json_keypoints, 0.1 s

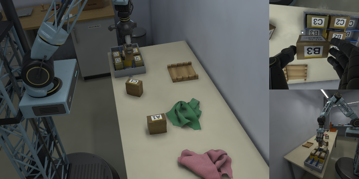R 442 477 208, -2 12 -99, -13 98 12, 88, tips 0 -58 176, 30 52 178, 0 53 178, -30 52 178. Camera 502 -1017 1019, -3 79 -61, 100 -4 -9
{"arm": {"points": [444.2, 462.1, 326.7, 449.2, 423.7, 200.9, 435.4, 530.1, 214.4], "thumb": [0.0, -58.5, 175.9], "index": [30.3, 52.1, 178.1], "middle": [0.0, 53.0, 178.2], "ring": [-30.3, 52.3, 178.2]}}

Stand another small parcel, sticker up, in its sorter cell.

{"arm": {"points": [436.9, 482.5, 315.3, 439.9, 452.3, 190.1, 428.8, 544.4, 202.6], "thumb": [0.0, -48.7, 175.8], "index": [30.3, 45.9, 178.0], "middle": [0.0, 46.8, 178.0], "ring": [-30.3, 47.1, 178.1]}}
